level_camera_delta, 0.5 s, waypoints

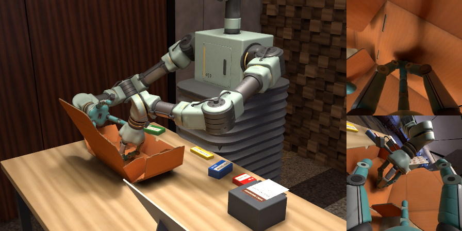R -230 524 1382, 62 4 -79, -72 -39 -58, 142, tips 0 -82 146, 70 41 147, -69 42 147. L -183 640 1330, -33 92 20, 95 32 8, 0, tips 0 2 145, 4 -7 147, -6 -6 145. Base. Camera 657, 0 34 94, 100 1 0

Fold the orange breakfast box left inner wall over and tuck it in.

R517508514495500506500t500501500i500500500m496498500 L500508500500500499541t500476483i466523467m531520472 B500500500
